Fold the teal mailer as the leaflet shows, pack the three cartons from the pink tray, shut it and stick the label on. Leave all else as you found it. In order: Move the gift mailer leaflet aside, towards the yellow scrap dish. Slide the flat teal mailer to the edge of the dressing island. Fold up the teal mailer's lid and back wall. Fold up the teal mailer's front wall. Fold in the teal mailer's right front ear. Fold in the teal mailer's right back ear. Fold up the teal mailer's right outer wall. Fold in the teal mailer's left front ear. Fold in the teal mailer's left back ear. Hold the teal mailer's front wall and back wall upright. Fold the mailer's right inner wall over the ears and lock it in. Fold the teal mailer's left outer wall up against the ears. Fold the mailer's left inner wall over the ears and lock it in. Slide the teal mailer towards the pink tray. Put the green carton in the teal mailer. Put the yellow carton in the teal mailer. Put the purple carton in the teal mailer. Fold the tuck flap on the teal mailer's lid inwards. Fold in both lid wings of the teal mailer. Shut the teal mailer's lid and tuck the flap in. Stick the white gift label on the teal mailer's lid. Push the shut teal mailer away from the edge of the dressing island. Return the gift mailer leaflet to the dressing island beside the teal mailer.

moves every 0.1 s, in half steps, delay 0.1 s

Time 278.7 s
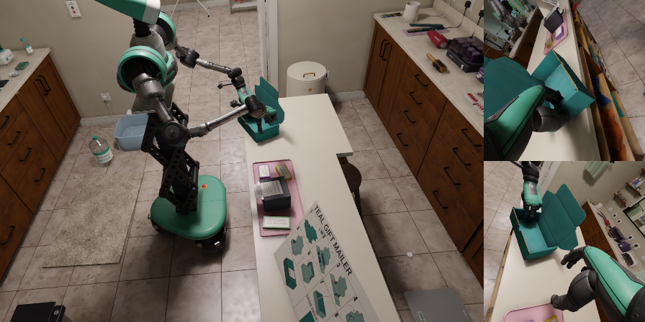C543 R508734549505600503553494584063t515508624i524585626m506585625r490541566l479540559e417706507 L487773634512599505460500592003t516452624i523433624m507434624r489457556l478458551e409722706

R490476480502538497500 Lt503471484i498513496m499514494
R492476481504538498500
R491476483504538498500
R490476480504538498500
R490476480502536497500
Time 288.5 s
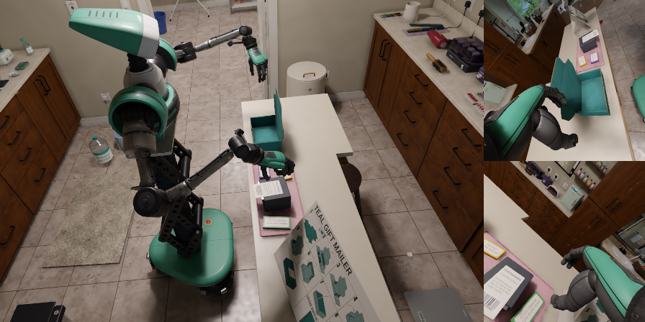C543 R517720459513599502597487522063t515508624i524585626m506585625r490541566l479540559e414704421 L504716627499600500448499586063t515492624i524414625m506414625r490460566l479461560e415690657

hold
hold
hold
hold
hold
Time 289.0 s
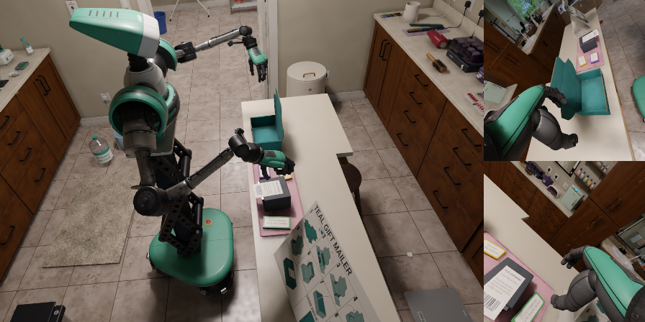C543 R517720459513599502597487522063t515508624i524585626m506585625r490541566l479540559e414704421 L504716627499600500448499586063t515492624i524414625m506414625r490460566l479461560e415690657

hold
R499502502 L499502502
R500512500e500512500 L500512500e502518497
R501528498e501526498 L500528497e504538495
R501546498e500540497 L500546497e504554495
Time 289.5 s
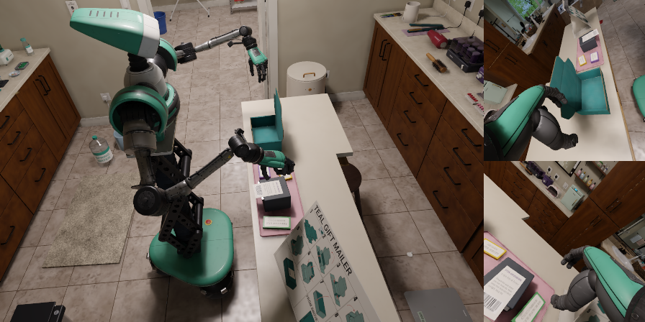C543 R517724459513599502597487522063t515508624i524585626m506585625r490541566l479540559e414706421 L504720627499600500448499586063t515492624i524414625m506414625r490460566l479461560e415693656

R500554500e498546499 L500554500e502558497
R500550500e498546499 L502550501e502556497
R500544500e501544498 L500546500e504552498
R500542500e501544498 L500542500e504550498
R500542500e501542498 L500542500e503548500
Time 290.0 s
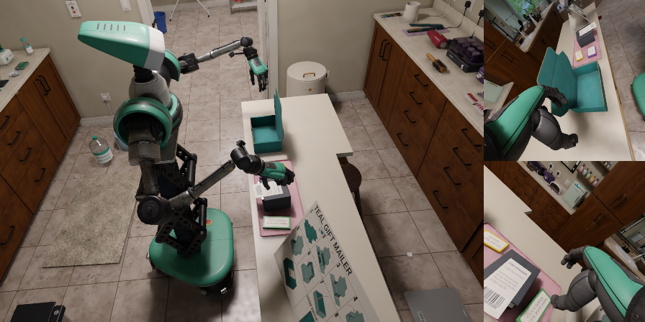C543 R517737460513599502597487522063t515508624i524585626m506585625r490541566l479540559e414718421 L504733627499600500448500586063t515492624i524414625m506414625r490460566l479461560e416708655

R500540500e502542497 L500538500e504546501
R500542500e502544497 L500540500e504548501
R500544500e501546498 L500544500e503552500
R500540500e501544498 L500542500e503550500
R498530499e504540498 L500532500e504544501
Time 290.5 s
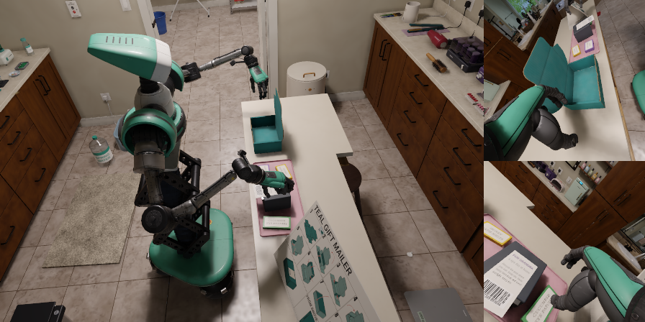C543 R517747460513599502597487522063t515508624i524585626m506585625r490541566l479540559e414729420 L504743627499600500448500586063t515492624i524414625m506414625r490460566l479461560e416721655

R498516499e505530496 L497516500e504534501
hold
R500496500
hold
hold
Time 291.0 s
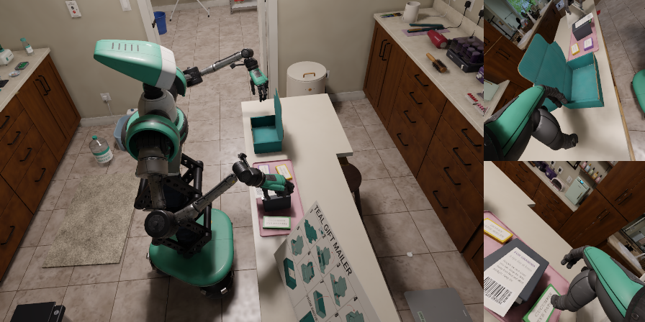C543 R517749460513599502597486522063t515508624i524585626m506585625r490541566l479540559e415733420 L504745627499600500448500586063t515492624i524414625m506414625r490460566l479461560e417725656

hold
R499504494497484500500t500496500i500504499m500504500
R497504490494470501500
R495502486494462501500
R495502486496462499500i500501500
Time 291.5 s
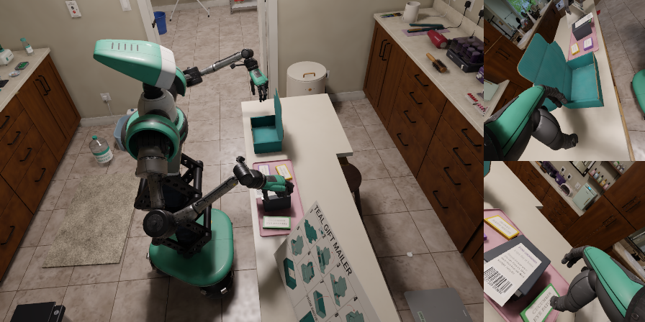C543 R516749458512599502591488539070t515505624i524589625m506589625r490541566l479540559e414731419 L504745627499600500448500586063t515492624i524414625m506414625r490460566l479461560e417725656

R495500486496462499500
R495502486494462501500
R495502486493462499500
R497502488493460499500
R496502489494460501500
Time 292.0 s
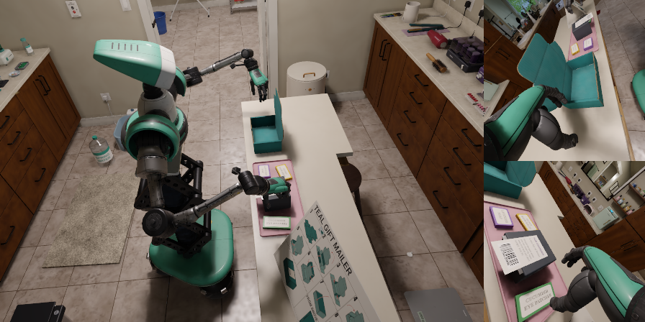C543 R515750454513599501572490568070t515504624i524589625m506589625r490541566l479540559e416728417 L504745627499600500448500586063t515492624i524414625m506414625r490460566l479461560e417725656

R497502488494462501500
R495506486494462501500
R495506486494462501500
R496510489494462501500
R496514489494462501500
